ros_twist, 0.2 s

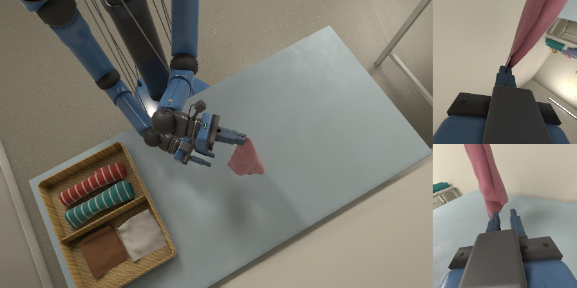R 614 -16 155, 77 63 -11, 63 -78 0, 25. L 679 70 424, 65 75 -14, -75 61 -26, 2. Base. Camera 932 -107 1318, -29 12 -95, 49 87 -4

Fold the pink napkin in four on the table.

right_twist: {linear: {x: 0.017, y: 0.014, z: -0.005}, angular: {x: 0.00, y: -0.02, z: -0.17}}
right_gripper: {position: 0.022}
left_twist: {linear: {x: 0.002, y: -0.018, z: 0.001}, angular: {x: 0.00, y: 0.00, z: 0.25}}
left_gripper: {position: 0.000}
cmd_vel: {linear: {x: 0.000, y: 0.000}, angular: {z: 0.00}}
